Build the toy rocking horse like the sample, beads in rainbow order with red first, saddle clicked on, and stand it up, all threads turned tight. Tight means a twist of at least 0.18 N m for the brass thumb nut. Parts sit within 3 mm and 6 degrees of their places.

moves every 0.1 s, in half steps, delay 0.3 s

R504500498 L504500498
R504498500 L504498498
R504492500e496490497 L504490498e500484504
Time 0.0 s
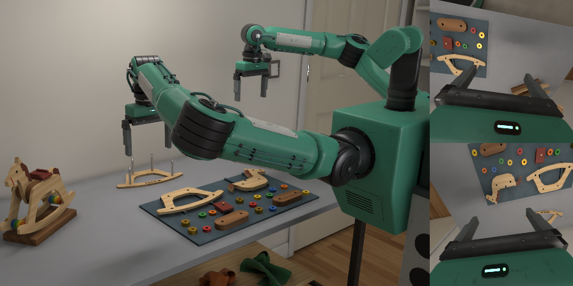C518 R532588649500600500420500440110e624547664 L455602546499600500420499440110e494562462

R503480501e496478497 L502480499e500472504
R502470499e495468498 L504470500e500462504
R504462498e495460498 L504462500e500454504
R504454498e496454495 L504452498e500448504
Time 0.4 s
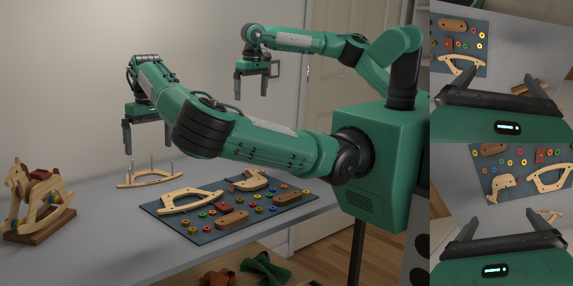C518 R532586649501600500420500440110e624545664 L455599546499600500420500440110e494560462

R504444500e495450494 L502444499e503442505
R504448500e495452494 L504446498e503444505
R504454500e496456495 L504454498e502448504
R502460499e494458496 L504458498e500452504
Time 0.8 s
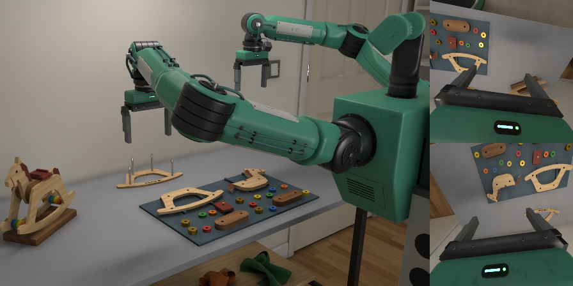C518 R532576649501600500420500440110e623536664 L455590546499600500420500440110e494551462

R502458499e494458496 L502458499e500450504
R502460499e495456498 L502460499e500450504
R504458500e496456497 L504460500e500450504
R504460500e496456497 L504458500e500452504
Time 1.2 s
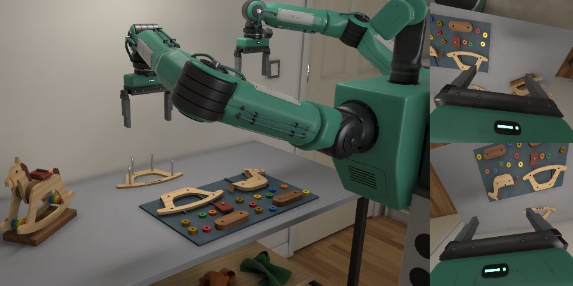C518 R532566649501600500420500440110e623526663 L455580546499600500420500440110e494541462

R504458500e496456495 L504456498e500450504
R504460498e495458498 L504458498e500452504
R504458498e495458498 L504458498e500450504
R504458498e494456496 L504458498e500450504
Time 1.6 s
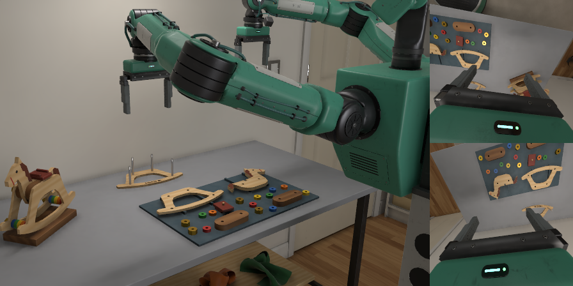C518 R532557649501600500420500440110e624517663 L455571546499600500420500440110e494532462

R504456500e496456495 L504456498e500450504
R504458500e496456495 L504456500e500450504
R504458500e494458496 L504458500e500450504
R504460498e494458496 L504460498e500452504
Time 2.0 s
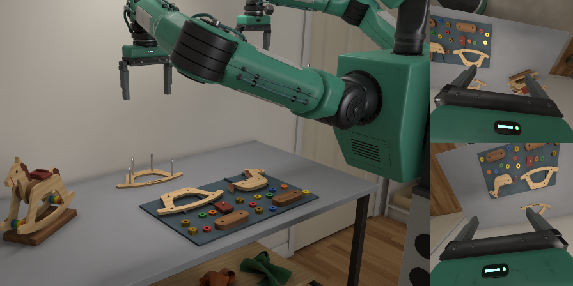C518 R532548649501600500420500440110e623508663 L455562546499600500420500440110e494523462

R502462499e494458496 L504460498e500454504
R502460499e494458496 L504458498e500452504
R504458500e495458498 L504458498e500450504
R504460500e496458497 L504460498e500450504
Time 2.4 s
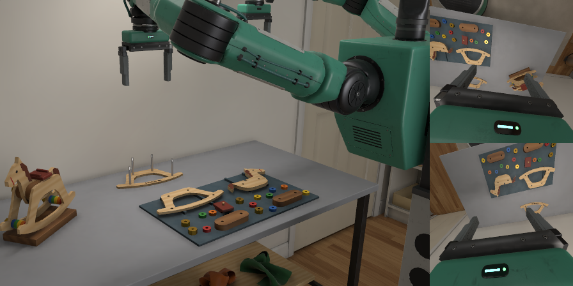C518 R532539649501600500420500440110e623499663 L455553546499600500420500440110e494514462

R504464500e496458497 L504466500e499454503
R504474498e496464500 L504474500e497462504
R504486498e496478500 L504484498e500474504
R504496500 Le500486504
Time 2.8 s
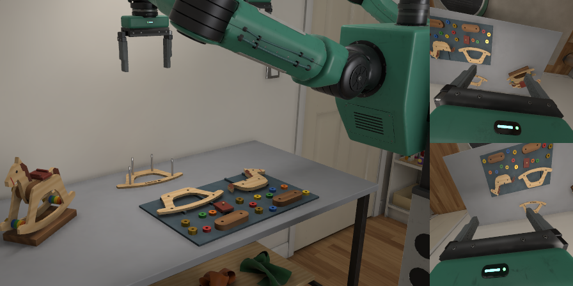C518 R532531649501600500420500440110e624491664 L455545546499600500420499440110e494506462

hold
hold
hold
hold
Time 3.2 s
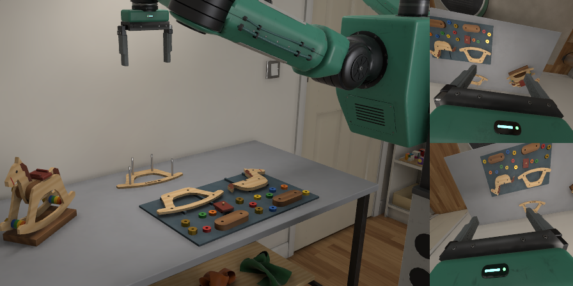C518 R532529649501600500420500440110e624488664 L455543546499600500420500440110e494503462

B501501500
B505508501
B511519502
B518531504
B524541505
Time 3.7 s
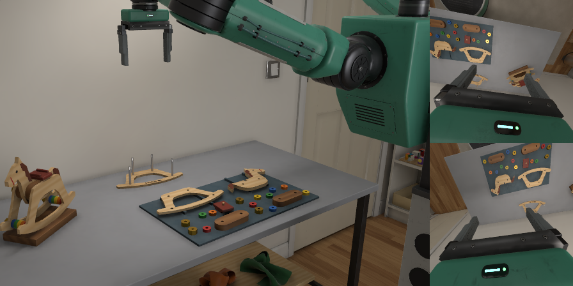C518 R532529649500600500420500440110e622488664 L455542545499600500420499440110e493503461

B529549506
B532554506
B533555507
B532555507
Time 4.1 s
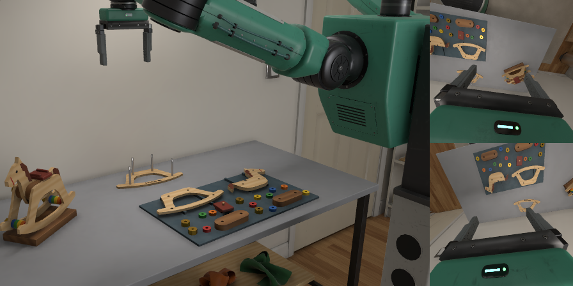C518 R515529646500600500420500439110e609488662 L439543542499600500421499439110e482503459

B530552506
B527546505
B522537505
B516526504
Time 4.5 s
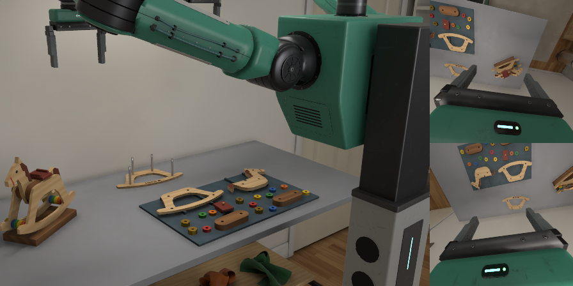C518 R486529640501600500422500438110e580488659 L412543535499600500422500437110e457503453

B509515502
hold
hold
hold
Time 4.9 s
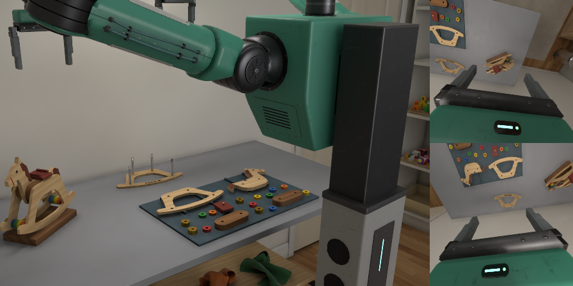C518 R467529637501600500422501437110e560488656 L395543530500600500423500436110e438503448

hold
hold
hold
hold
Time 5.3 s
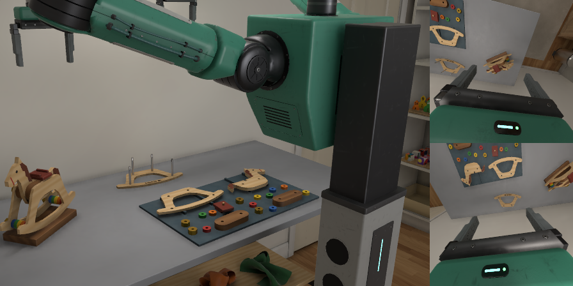C518 R469529637500600500422500437110e559488656 L397542530499600500423499436110e438503448

hold
hold
hold
E498501
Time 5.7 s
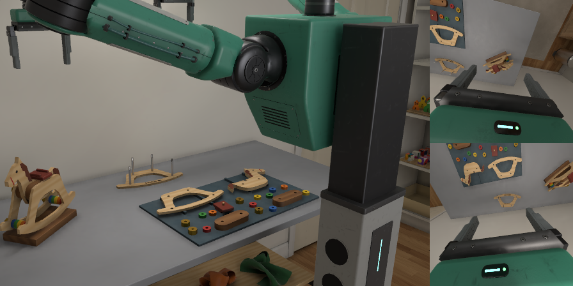C518 R468529637501600500422500437110e559488656 L395543530499600500423500436110e438503448

E481505
E451513
E420521
E401526
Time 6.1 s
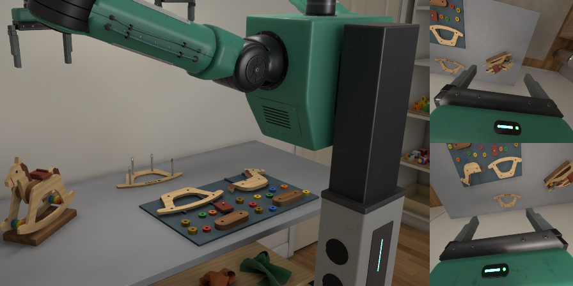C518 R468529637501600500422500437110e559488656 L395543530499600500423500436110e438503448

E403525
E427519
hold
hold
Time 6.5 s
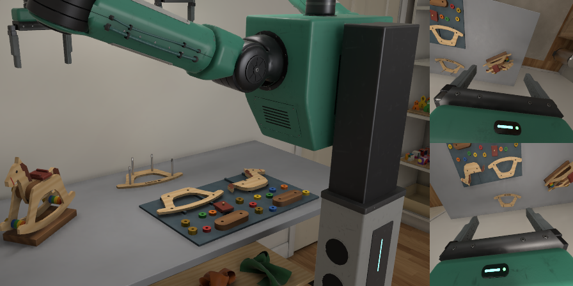C518 R468529637501600500422500437110e559488656 L396543530499600500423499436110e438503448

hold
hold
hold
hold
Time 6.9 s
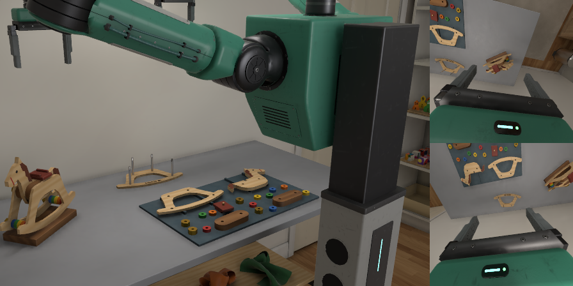C518 R468529637501600500422500437110e559488656 L396543530499600500423500436110e438503448

R507504500 L504502498500500500460
R518514503500502500500 L506512499500500500460
R531530509500504500500 L508524499500500500460
R555556517500506500500 L514544498500500500460
R577580524500508500500 L518566496500500500473
R591594529500510500500 L522590494
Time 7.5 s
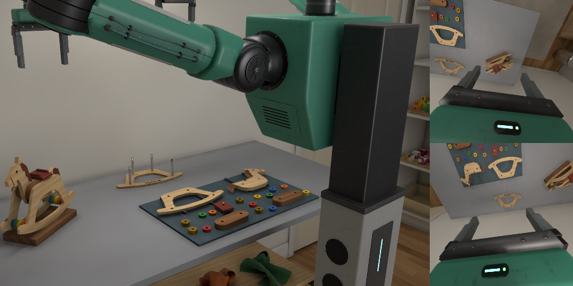C518 R470531637501600500422501438110e561489658 L396544530499600500423500436072e438505448

R594598529499510502500e581530552 L523606493
R594600529500510500500 L524620491e498554486
R595598527500510500500 L526622492
R597598529500512500500 L529622495
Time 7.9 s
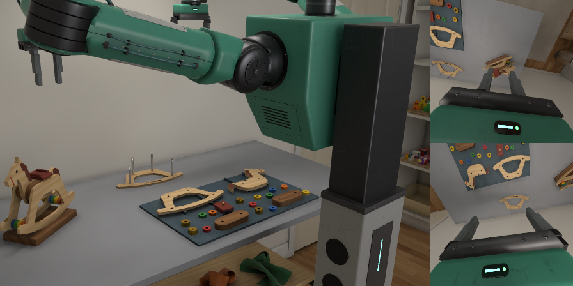C518 R483545642501600500419501442110e573494667 L398557530500600500423500436037e436514445

R597600531500512500500 L530616503500504500500
R594600532500510500500e581542526 L531606522501512498500
R592600528500510500500e580542521 L531592539501518498500
R591596527500510500500e581544516 L532576560500526500500
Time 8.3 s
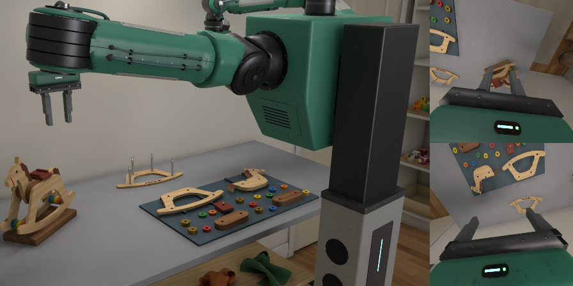C518 R505568648500600500414500449110e595504678 L404585529499600500423499437037e437521443

R592596528500510500500e580546514 L534562577500534500500e464680560
R592598531500510500500e582548508 L535552595500540500500e470672585
R595600530500510500500e583550503 L538544608500546503500
R595600530500512500500e582550498 L540544612500546503500
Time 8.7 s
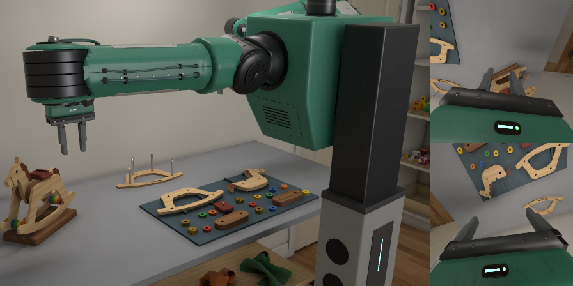C518 R521586653500600500411500455110e608511682 L409601537500600500415500447037e432539447

R594598529500512500500e583548493 L540542612502546501500
R592596528500510500500e580548488 L539544610500548500500
R586590526500508500500e572542485 L539544610500548500500
R568572520501508498500e553528487 L538544612502546501500
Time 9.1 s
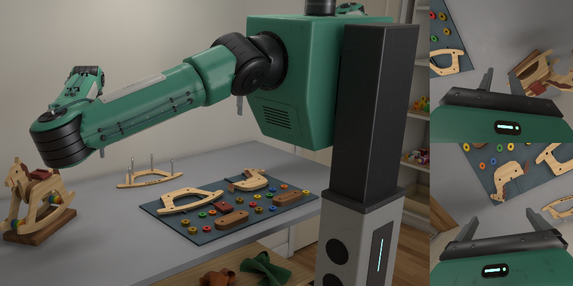C518 R543609660500600500407500463110e630525682 L417613561500600500402500479037e426576472

R545548514 L538544612502546501500
R521524506500502500500 L537546609502546501500
L537546609503546500500
L536544608503546500500
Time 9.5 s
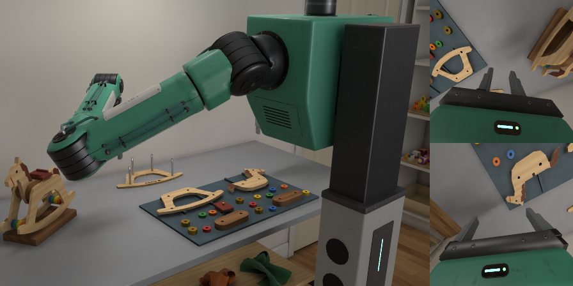C518 R559625665500600500405500468110e642532679 L425621585500600500401500513037e426587497

L537544609502546501500
L537544609502546501500
L537544609503546500500
L534544607503544500500
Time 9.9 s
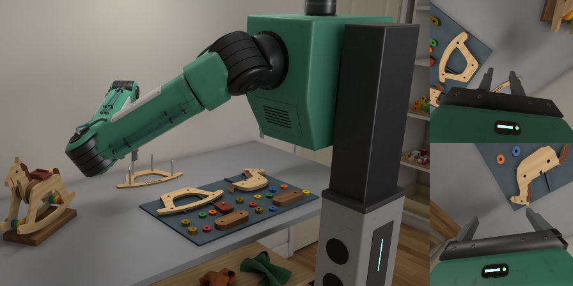C518 R560627666500600500405500469110e643532679 L433631608500600500411500545037e430592519

L534542604502542501500
L529536590502538501500
L524530571503530500500
L516522548503520500500
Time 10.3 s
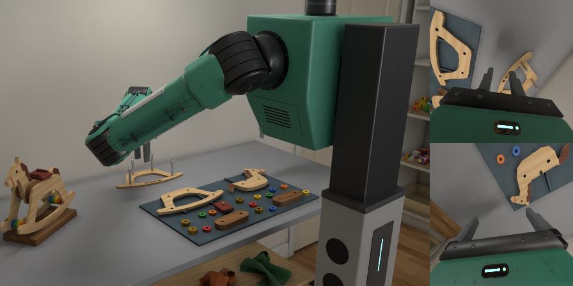C518 R560627666500600500405500469110e643532679 L441640632500600500430500572037e437593541

L508514529503512500500
L503508512500506500500
L500504503500502500500
hold
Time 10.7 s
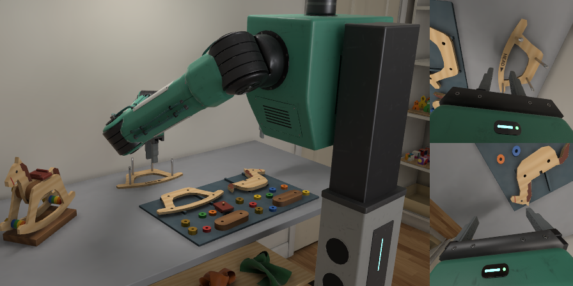C518 R560627666500600499405500469110e643532679 L446645646500600500446500584037e442591552

hold
hold
hold
L498502496
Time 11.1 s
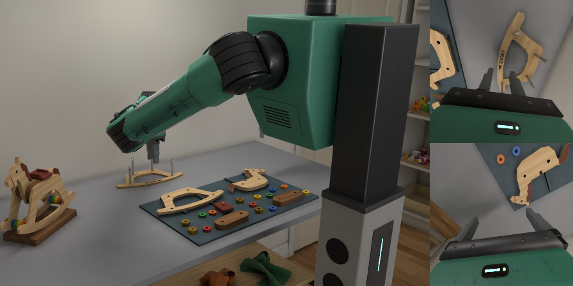C518 R560627666500600499405500469110e643532679 L446646647500600500448500585037e442591553

R499502494
L499502494
hold
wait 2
L500512497
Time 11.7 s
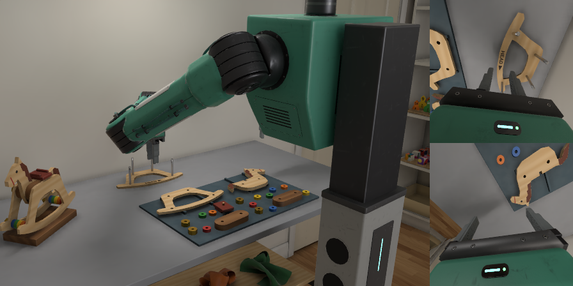C518 R560627666500600499405500469110e643532679 L446646646500600500448500585037e442591553

L502526497502500501500
L502548497
L502562497
L502570497
L501566498
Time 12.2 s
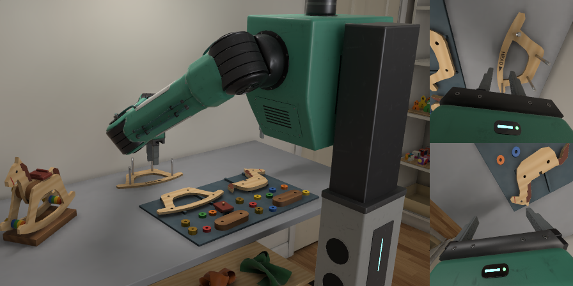C518 R560627666500600499405500469110e643532679 L446649646499600500448500585037e443593553

L500556497502498501500
L500542497
L500526497
L500516497
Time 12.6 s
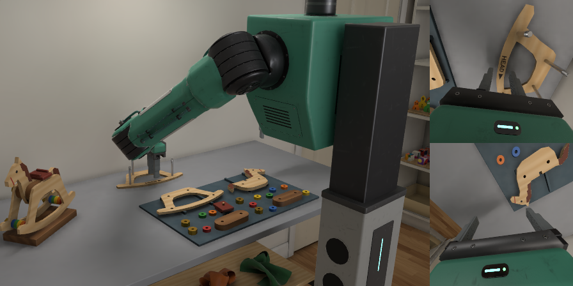C518 R560627666500600499405500469110e643532679 L446663646499600500448500585037e448597553

hold
hold
L500502497500500500473
hold
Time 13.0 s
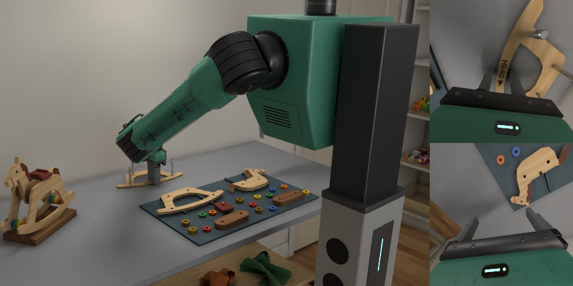C518 R560627666500600500405500469110e643532679 L446668646499600500447499585037e449598553

hold
hold
hold
hold
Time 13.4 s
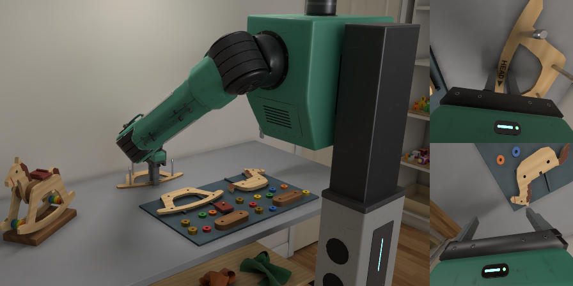C518 R560627666500600499405500469110e643532679 L446668646499600500447499585020e449598553

L503494500e493490502
L510486497
L532478497500498500500
L559476495501494498500
L586478493501492498500
L600486491500490500500
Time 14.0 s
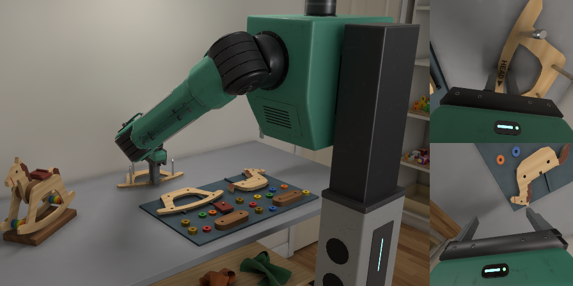C518 R560627666500600499405500469110e643532679 L448666646499600500447499585021e448598553

L606496493500490500500
L606506493500490500500
L595514495502492501500
L576520493502494501500
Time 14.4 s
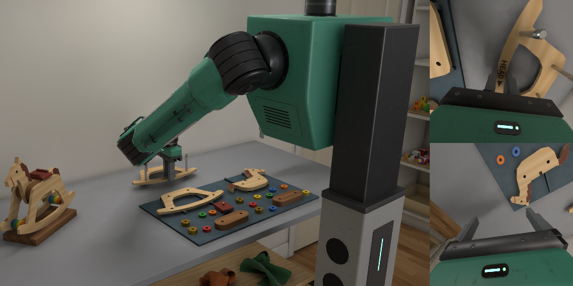C518 R560627666500600500405500469110e643532679 L466663645499600500442499581021e452602553

R500500497 L548522494501496498500
L522522497
L507518498
L501510498502500501500
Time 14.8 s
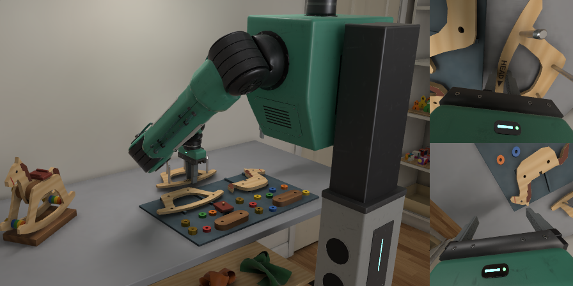C518 R560627666500600499405500469110e643532679 L484666644499600500437499578021e459607554

L500508497
hold
hold
L500508497500500500510
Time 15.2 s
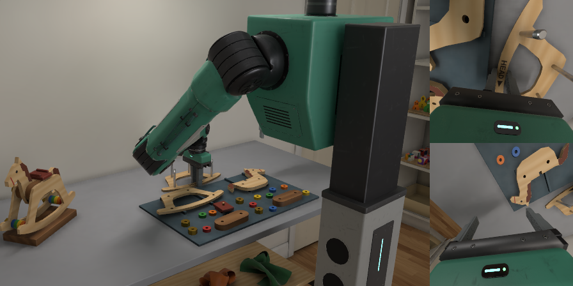C518 R560627666500600500405500469110e643532679 L485668644499600501437499577021e460607554

L500508497500500500509
hold
hold
hold
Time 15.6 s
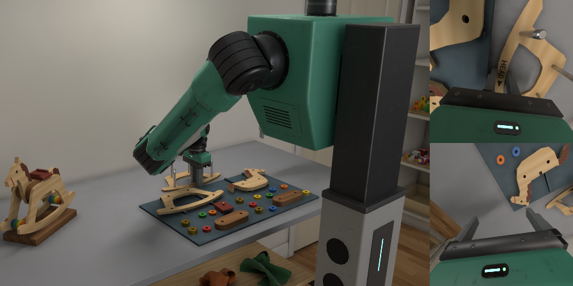C518 R560627666500600499405500469110e643532679 L485668645499600500437499577030e460607555

hold
L501496496
L502480494
L501456488500494500500
L501442476500484500500
L505450444500462500500
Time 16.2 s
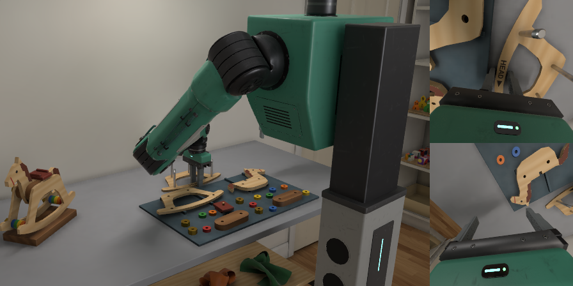C518 R560627666500600499405500469110e643532679 L486667644499600500437499577030e459607554

L509470409500440500504
L513488381500420500500
L515500365500408500500
L515506358498402499500
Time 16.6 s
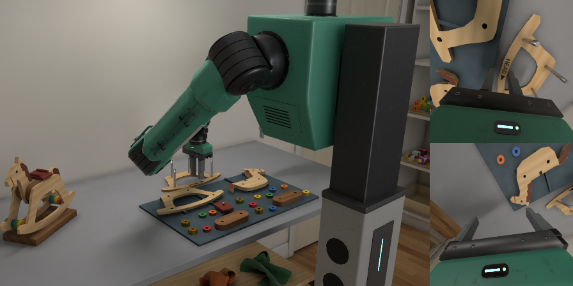C518 R560627666500600499405500469110e643532679 L486657637499600500423499564030e456610546

L515506355498400499500
L515506358498400499500
L515506358498400499500
L517506357498402499500
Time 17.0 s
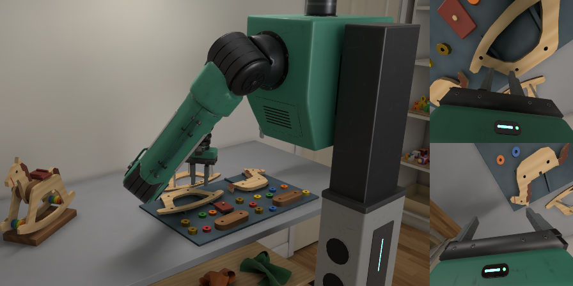C518 R560627666500600499405500469110e643532679 L489656610499600501400499504034e459621519

L515506358498402499500
L515506363498406499500
L513504374498412499500
L510504405498432499500
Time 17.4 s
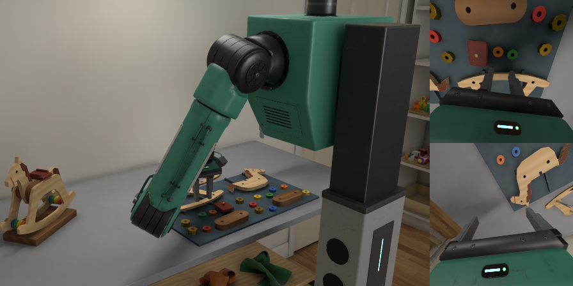C518 R560627666500600499405500469110e643532679 L492656584500600501417500444034e467627497

L507504438497456500500
L503504470499478502500
hold
hold
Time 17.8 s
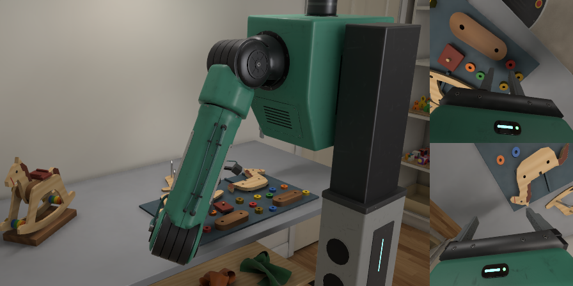C518 R560627665500600500405500469110e643532679 L495657557500600501468501405034e482625467

hold
hold
hold
L501502498
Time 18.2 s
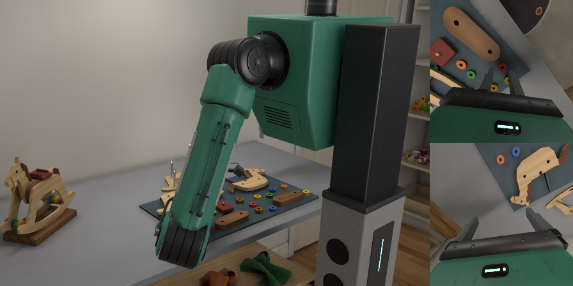C518 R560627666500600499405500469110e642532679 L495657555500600500474500404034e483625465

L503502500
hold
hold
hold
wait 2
